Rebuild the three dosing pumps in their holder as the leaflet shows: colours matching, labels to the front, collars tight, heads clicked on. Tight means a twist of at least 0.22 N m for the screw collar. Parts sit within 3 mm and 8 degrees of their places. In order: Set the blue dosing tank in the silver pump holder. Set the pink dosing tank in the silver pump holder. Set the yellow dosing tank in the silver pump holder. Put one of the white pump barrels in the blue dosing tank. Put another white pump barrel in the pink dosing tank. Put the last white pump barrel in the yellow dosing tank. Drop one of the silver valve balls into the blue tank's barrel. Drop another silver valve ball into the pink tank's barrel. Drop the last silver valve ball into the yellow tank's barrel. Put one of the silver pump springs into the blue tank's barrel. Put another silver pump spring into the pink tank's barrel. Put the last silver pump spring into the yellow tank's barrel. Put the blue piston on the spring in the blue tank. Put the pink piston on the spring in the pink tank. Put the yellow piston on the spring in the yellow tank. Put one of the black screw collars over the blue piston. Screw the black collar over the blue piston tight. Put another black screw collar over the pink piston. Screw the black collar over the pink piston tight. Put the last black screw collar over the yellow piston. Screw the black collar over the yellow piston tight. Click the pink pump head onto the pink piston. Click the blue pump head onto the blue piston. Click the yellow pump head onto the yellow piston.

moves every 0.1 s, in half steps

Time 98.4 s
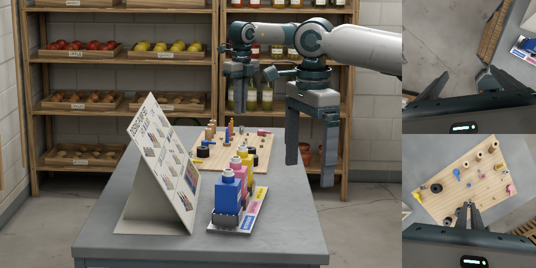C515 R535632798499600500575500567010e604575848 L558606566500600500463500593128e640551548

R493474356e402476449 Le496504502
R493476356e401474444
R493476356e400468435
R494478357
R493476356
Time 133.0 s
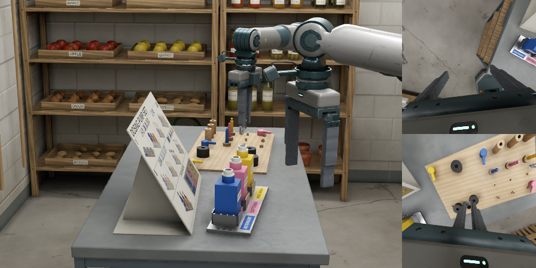C515 R537634773500600500559500580015e589574840 L558606566500600500463500593128e640552548

R488468362e390488416
R489470360e392484407
R488472362
R488472362
R488472362
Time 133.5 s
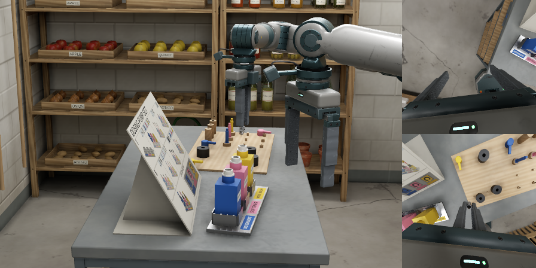C515 R534628744500600500559500580015e568571821 L558606566500600500463500593128e640552548

R489472360
R489472360e419478378
R488472362
R488472362
R488472362
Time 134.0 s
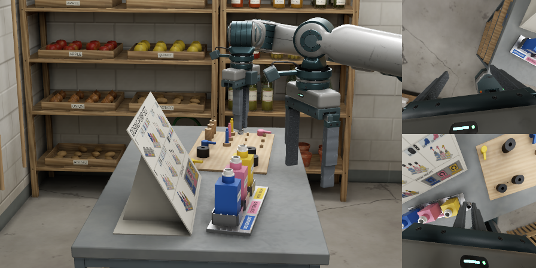C515 R531623715500600500559500580015e551567796 L558606566500600500463500593128e641552547

R488472362
R488472362
R488474362e466476362
R488478365
R489492373
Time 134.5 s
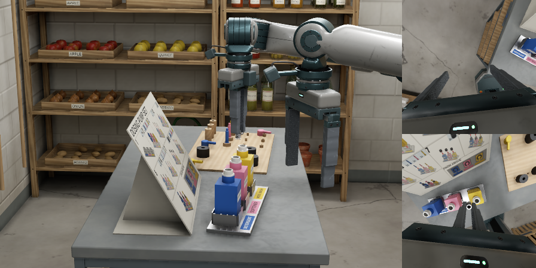C515 R529618685501600500559499580015e543562768 L558606566500600500463500593128e641552547

R490508387
R493522418
R497528453
R498522483
hold
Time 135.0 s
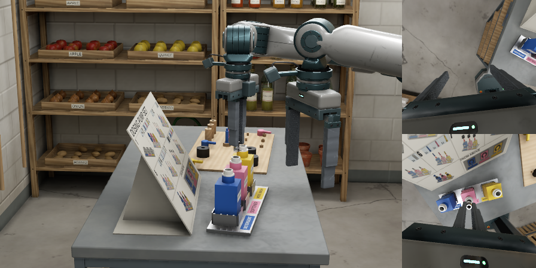C515 R527621669500600500559500580015e541564753 L558606566500600500463500593128e641552547

hold
hold
hold
hold
hold
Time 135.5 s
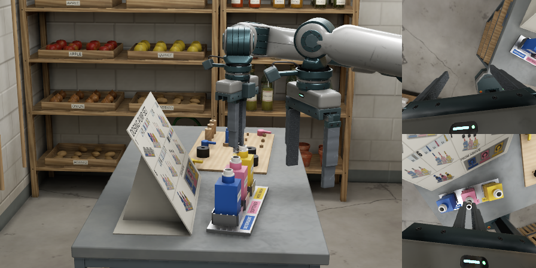C515 R527622669500600500559500581015e541564753 L558606566500600500463500593128e641552547

R502498504
hold
R502498504
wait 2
R503504503
R503508503
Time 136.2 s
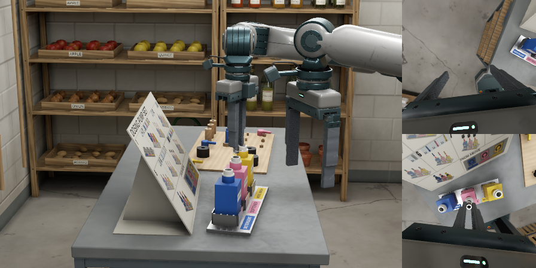C515 R527622669500600500559500581015e541564753 L558606566500600500463500593128e641552547

R503514503
R500516503
R500516503
R500516503
hold
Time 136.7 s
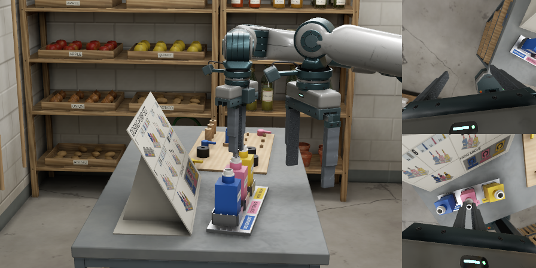C515 R527626669500600500559500581015e541566753 L558606566500600500463500593128e641552547

hold
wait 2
R503504503
R503510503
R502514501
R502514501
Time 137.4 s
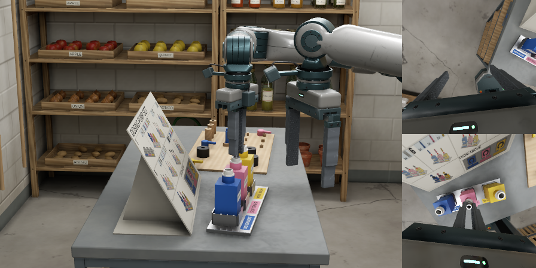C515 R527628669500600500559500581015e541567753 L558606566500600500463500593128e641552547

hold
R502504501500500500513
hold
hold
hold
R503496503
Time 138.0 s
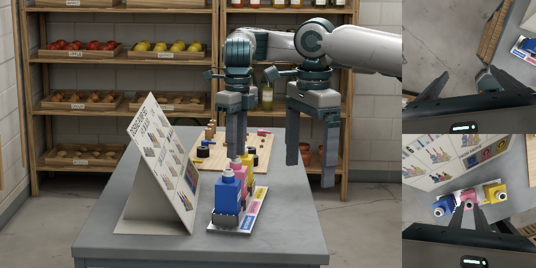C515 R527629669500600500559500580028e541568753 L558606566500600500463500593128e641552547

R503480505
R503460515500502500500
R506448549500512500500
R508448587500522500500
R511466621500530500500
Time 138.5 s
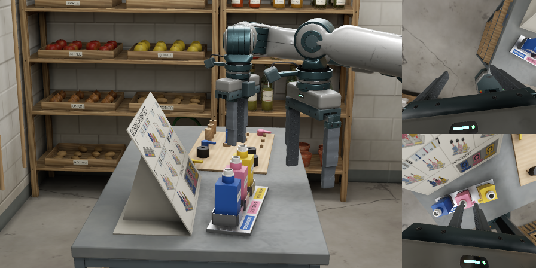C515 R528621678500600500565500576028e541565759 L558606566500600500463500593128e641552547

R512486638500532500500
R513504644501534498500
R513516644501536498500e534514628
R513520641501536498500e543510630
R513522641501536498500
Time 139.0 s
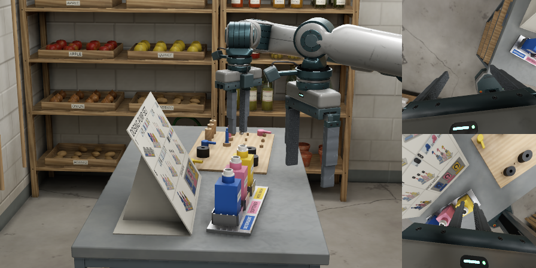C515 R529623707500600500582500557028e548566787 L558606566500600500463500593128e641552547

R513520641500536500500
R514520642501536498500
R513520641501534498500
R513520641501534498500
R514522639500536500500
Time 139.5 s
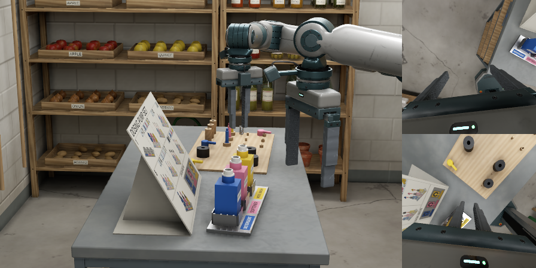C515 R531628737500600500594500534028e561569813 L558606566500600500463500593128e641552547

R514522639500536500500
R514520639500536500500
R514520639501536498500
R514520639503536500500
R513520641503534500500
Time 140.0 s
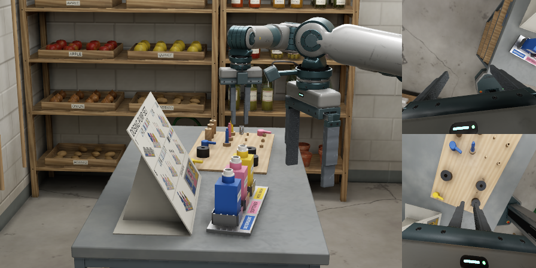C515 R533633766500600500600500508028e581573834 L558606566500600500463500593128e641552548

R513520641502534501500
R516520641500534500500
R514520639500536500500
R514520639500536500500
R514520639503536500500
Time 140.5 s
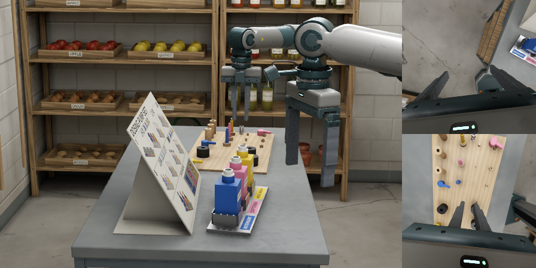C515 R536637796500600499598500483028e602575847 L558606566500600500463500593128e640552548

R514520639503536500500e575506532 Le496502502
R514520639503536500500
R512520638502536501500
R514520639502534501500
R514520639502534501500
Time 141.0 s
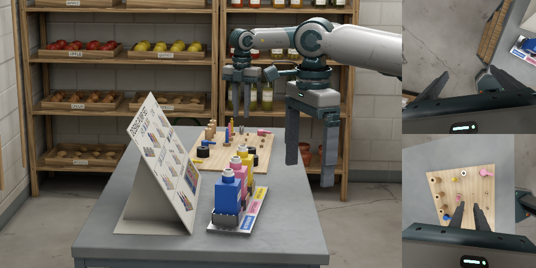C515 R537642823500600499592499460028e617576853 L558606566500600500463500593128e640552548

R513518631502534501500
R512516620502530501500e526502509
R511512593502524501500e516504506
R507508563502516501500e509504502
R503502534e500500500
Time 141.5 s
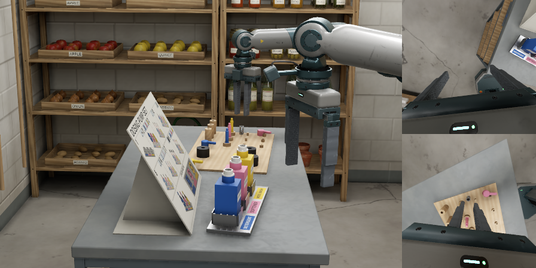C515 R539646847500600499581499442028e624576855 L558606566500600500463500593128e640552548

Re497500500
hold
hold
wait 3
R503496497
R504496495
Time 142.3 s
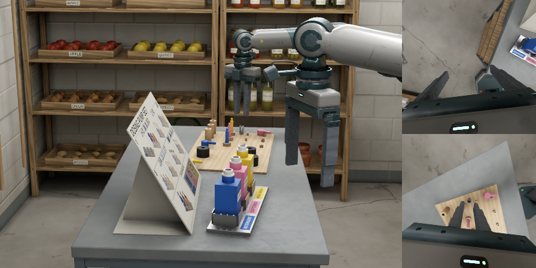C515 R539646848500600500581500441028e624576855 L558606566500600500463500593128e640552548

hold
hold
hold
R503508500
R504522498
R504542498
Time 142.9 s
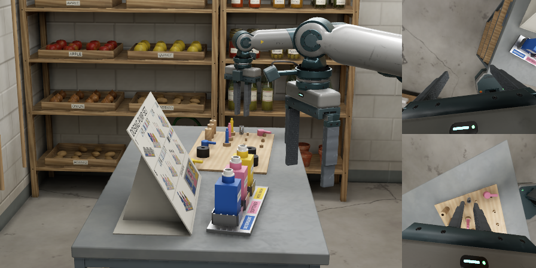C515 R539647848500600500581500441028e625576855 L558606566500600500463500593128e640552548

R504554498
R503554500
R503546500
R501534498
R501524498
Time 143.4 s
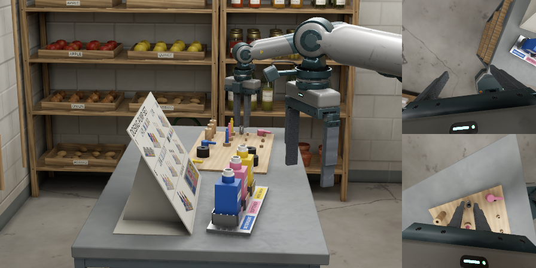C515 R539658848500600500581500441028e623576855 L558606566500600500463500593128e640552548

R501514498
hold
hold
hold
R503496500500500500472
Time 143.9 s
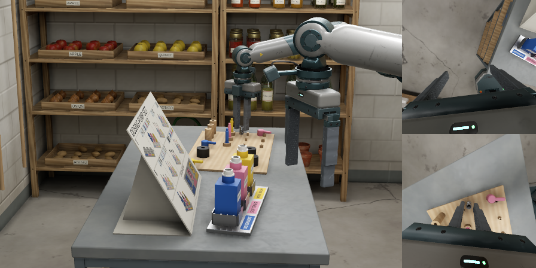C515 R539660847500600500581500441028e623576855 L558606566500600500463500593128e640552548

hold
hold
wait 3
R501480498
R502458494
R501424480e503504500 Le496498502
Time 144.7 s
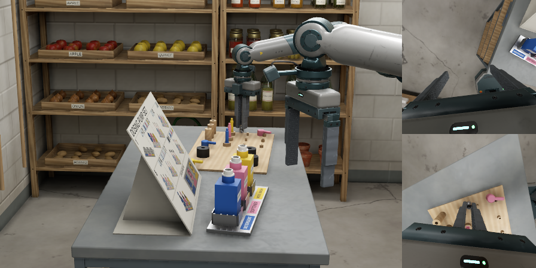C515 R539657847500600500581500441015e623575855 L558606566500600500463500593128e640552548

R502402460e500506500
R500398432
R499412405
R497432385
R494448373
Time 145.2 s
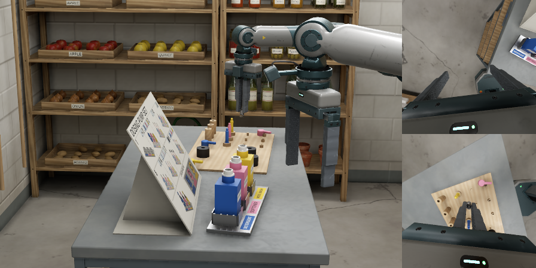C515 R539639833499600500581501441015e622576854 L558606566500600500463500593128e640552548

R497460367
R496470364
R498476362
R496478361
R496478361
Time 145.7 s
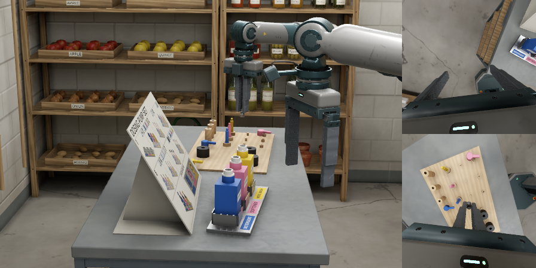C515 R537633808500600500581500441015e609574850 L558606566500600500463500593128e640552548

R496480361
R496480361
R496480361
R496478361e399488440 Le496502502
R495480363e397484430
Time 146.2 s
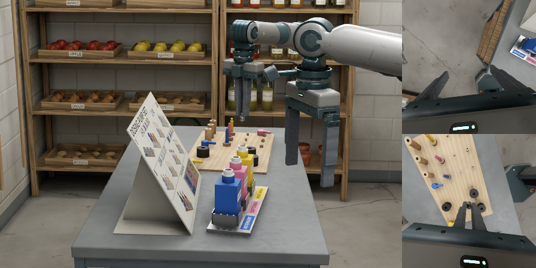C515 R536629776500600500581500441015e590574840 L558606566500600500463500593128e640552548

R495478363e398480423
R495480363
R498480362
R498480362
R496478361
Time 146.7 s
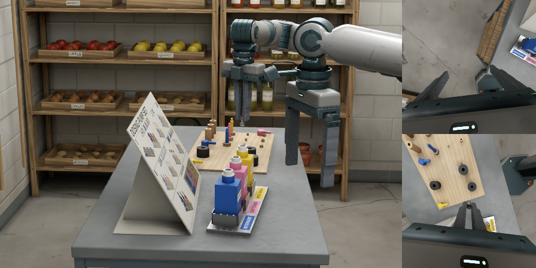C515 R535625747500600500581500441015e570570823 L558606566500600500463500593128e640552548

R496478361
R495480363
R496480364e425480380
R495480363e432476376
R496480364
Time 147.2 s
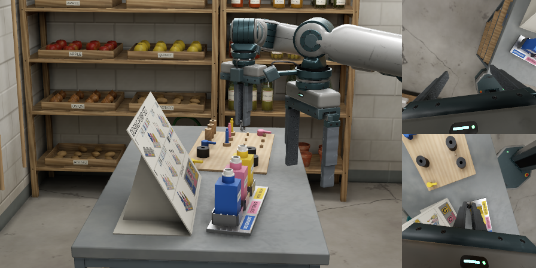C515 R534622721500600500581500441015e553566800 L558606566500600500463500593128e641552547

R495488371
R497494385
R498506415
R501512446
R501512474
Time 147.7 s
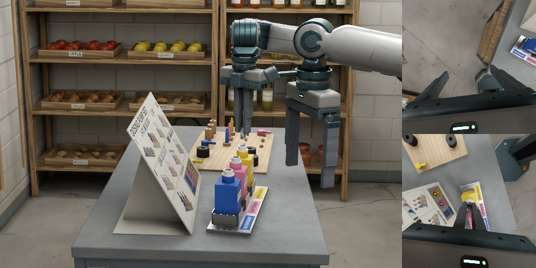C515 R533621696500600500581500441015e545564779 L558606566500600500463500593128e641552547

hold
hold
hold
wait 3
R502500504
hold
